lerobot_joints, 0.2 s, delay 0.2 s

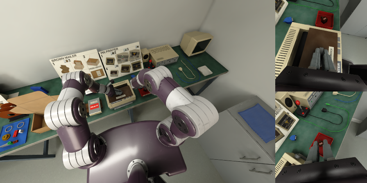R joints -19 1 81 67 102 -38 131, 483 -184 1058, 48 -46 -74, -69 -72 0, 17. L joints 2 42 48 69 76 45 31, 485 47 980, 12 -69 -72, -98 -17 0, 13. Torso joints 870. Base. Camera 7 -15 1731, 51 -11 -85, -21 -98 0
{"right_j1.pos": -19.1, "right_j2.pos": 1.2, "right_j3.pos": 81.2, "right_j4.pos": 66.5, "right_j5.pos": 101.6, "right_j6.pos": -37.5, "right_j7.pos": 131.2, "right_grip.pos": 18, "left_j1.pos": 1.7, "left_j2.pos": 41.8, "left_j3.pos": 47.5, "left_j4.pos": 68.7, "left_j5.pos": 75.6, "left_j6.pos": 45.4, "left_j7.pos": 31.4, "left_grip.pos": 14, "t1.pos": 869.6, "forward.pos": 0.0, "left.pos": 0.0, "turn_left.pos": 0.0}

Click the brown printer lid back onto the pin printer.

{"right_j1.pos": -19.1, "right_j2.pos": 1.2, "right_j3.pos": 81.1, "right_j4.pos": 66.6, "right_j5.pos": 101.7, "right_j6.pos": -37.6, "right_j7.pos": 131.1, "right_grip.pos": 18, "left_j1.pos": 1.6, "left_j2.pos": 41.5, "left_j3.pos": 47.5, "left_j4.pos": 69.0, "left_j5.pos": 75.4, "left_j6.pos": 45.1, "left_j7.pos": 31.9, "left_grip.pos": 0, "t1.pos": 869.7, "forward.pos": 0.1, "left.pos": -0.1, "turn_left.pos": 0.0}
